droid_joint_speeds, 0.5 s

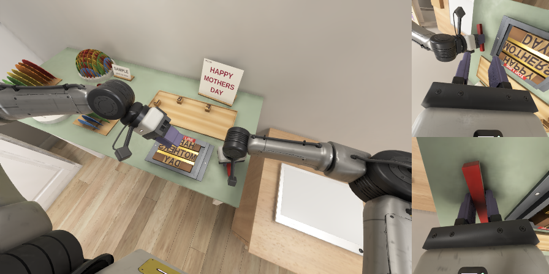R joints 88 17 -105 109 83 -76 66, 422 1 15, 0 0 -100, -45 90 0, 23. L joints 112 71 -107 136 122 -48 55, 355 176 205, 0 -71 -71, -1 71 -71, 36. Torso joints 292. Camera 220 23 562, 44 17 -88, 36 -93 0

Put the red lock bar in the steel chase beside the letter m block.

[0.01, 0.01, 0.02, 0.01, 0.02, 0.00, 0.01, 0.90, 0.00, 0.00, 0.00, 0.00, 0.00, 0.00, 0.00, 0.61, 0.000]
